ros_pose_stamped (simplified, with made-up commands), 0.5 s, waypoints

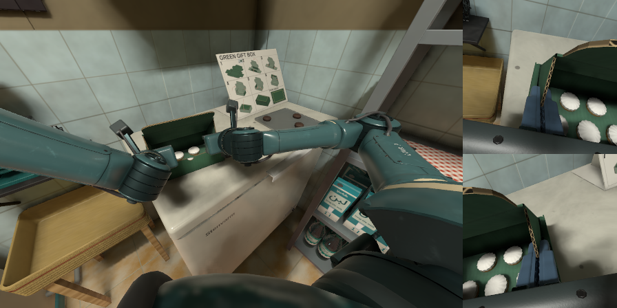R 510 -167 78, 90 2 -43, 2 -100 -2, 2. L 502 24 77, 90 4 -44, 5 -100 1, 2. Base. Camera 107 -37 350, 70 -33 -63, -43 -90 0
right_pose: {position: {x: 0.5103, y: -0.1669, z: 0.0783}, orientation: {x: -0.846, y: -0.004, z: -0.532, w: 0.012}}
right_gripper: {position: 0.0023}
left_pose: {position: {x: 0.5022, y: 0.0235, z: 0.0767}, orientation: {x: -0.848, y: -0.026, z: -0.530, w: 0.008}}
left_gripper: {position: 0.0023}
base: {forward: 0.0000, left: 0.0000, turn_left: 0.000}

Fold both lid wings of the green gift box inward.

right_pose: {position: {x: 0.5116, y: -0.1679, z: 0.0782}, orientation: {x: -0.847, y: -0.005, z: -0.531, w: 0.010}}
right_gripper: {position: 0.0000}
left_pose: {position: {x: 0.4995, y: 0.0226, z: 0.0807}, orientation: {x: -0.849, y: -0.022, z: -0.528, w: 0.007}}
left_gripper: {position: 0.0203}
base: {forward: -0.0004, left: 0.0001, turn_left: 0.000}
